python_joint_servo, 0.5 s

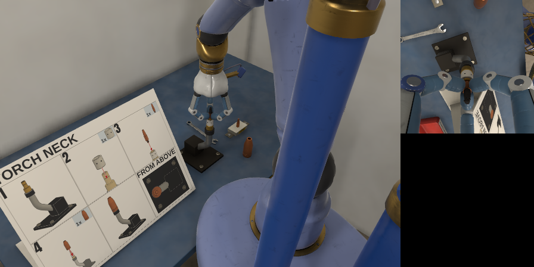R joints -35 11 -37 125 8 47 -159, 405 4 1020, -1 -2 -100, -88 47 0, 7, tips 0 -12 132, 10 6 132, -9 5 132. Torso joints 582. Base. Camera -265 391 1619, 67 -36 -65, -46 -89 2
arm.servo_j([-0.611, 0.194, -0.640, 2.178, 0.138, 0.821, -2.772])
arm.gripper.move(0.007)
arm.move_thumb(0.000, -0.012, 0.132)
arm.move_index(0.010, 0.006, 0.132)
arm.move_middle(-0.009, 0.005, 0.132)
torso.move(0.582)
base.move(0.000, 0.000, 0.000)

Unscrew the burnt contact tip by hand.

arm.servo_j([-0.613, 0.195, -0.646, 2.178, 0.140, 0.821, -2.739])
arm.gripper.move(0.000)
arm.move_thumb(0.000, -0.012, 0.131)
arm.move_index(0.009, 0.005, 0.132)
arm.move_middle(-0.008, 0.005, 0.132)
